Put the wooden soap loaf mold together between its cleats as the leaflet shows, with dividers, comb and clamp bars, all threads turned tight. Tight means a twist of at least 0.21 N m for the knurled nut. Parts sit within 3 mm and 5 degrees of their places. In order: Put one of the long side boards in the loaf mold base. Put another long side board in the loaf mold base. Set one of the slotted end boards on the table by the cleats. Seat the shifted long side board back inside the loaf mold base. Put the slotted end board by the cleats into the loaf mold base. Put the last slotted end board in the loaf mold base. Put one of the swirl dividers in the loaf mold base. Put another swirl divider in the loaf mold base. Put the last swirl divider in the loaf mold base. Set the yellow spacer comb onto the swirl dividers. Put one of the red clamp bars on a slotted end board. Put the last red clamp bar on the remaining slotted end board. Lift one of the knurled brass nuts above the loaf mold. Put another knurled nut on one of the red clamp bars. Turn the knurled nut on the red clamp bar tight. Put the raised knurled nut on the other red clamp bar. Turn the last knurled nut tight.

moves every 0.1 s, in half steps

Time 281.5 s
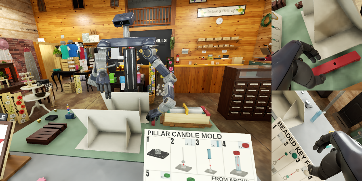C518 R453562425500600500530500405039t515520624i523574626m507574625r490541566l479539560e410556504 L529639482504594534599500487037t515479624i524427625m506427625r490459566l478461560e571565526

L497526503
L500520503
L500514503
hold
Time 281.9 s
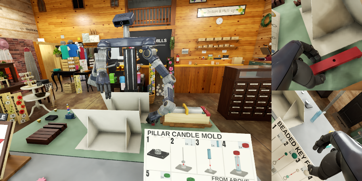C518 R453562425500600500530500405039t515520624i523574626m507574625r490541566l479539560e410556504 L529644482504594534599500487037t515479624i524427625m506427625r490459566l478461560e569565525

hold
Lt500495500i500505500m500504500
Lt500494500m500505500
Li500506500m500505500
